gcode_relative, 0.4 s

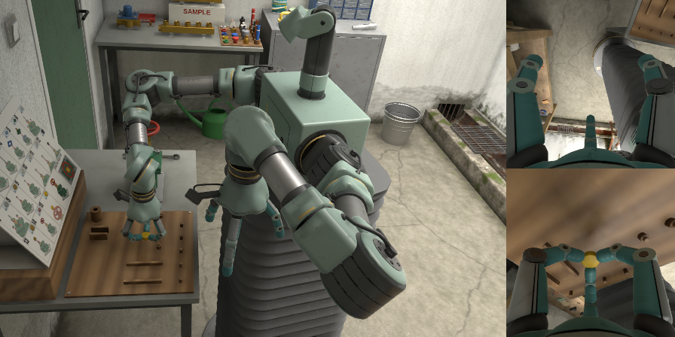R 428 -77 42, 0 0 -100, -96 -29 0, 20, tips 0 -19 131, 16 9 132, -16 9 131. L 278 299 365, 0 0 -100, 50 -87 0, 142, tips 0 82 147, 71 -41 147, -71 -41 147. Base. Camera 487 890 967, -29 -77 -57, -95 29 9

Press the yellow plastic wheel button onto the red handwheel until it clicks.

T1 G91 G1 X-6.2 Y-53.6 Z68.9 A0.0 B0.0 C4.8 S5.4
T2 G91 G1 X-0.3 Y-0.4 Z0.2
